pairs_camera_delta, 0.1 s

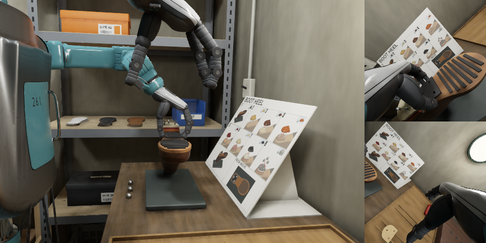R -16 -64 395, -2 99 15, 97 -1 24, 96, tips 15 -12 123, 21 106 124, 4 106 125. L -24 35 784, -2 99 15, -98 0 -18, 49, tips 14 -13 124, 24 -77 126, 6 -76 126. Base. Camera 314, 2 -99 -15

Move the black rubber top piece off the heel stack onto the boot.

R: position x=+0 y=+0 z=+0 | L: position x=-1 y=+3 z=+1 rotation rx=+0.1 ry=+0.0 rz=-0.1 grip=+3 thumb thumb_x=+0 thumb_y=+2 thumb_z=+0 index index_x=+0 index_y=-2 index_z=+0 middle middle_x=+0 middle_y=-1 middle_z=+0
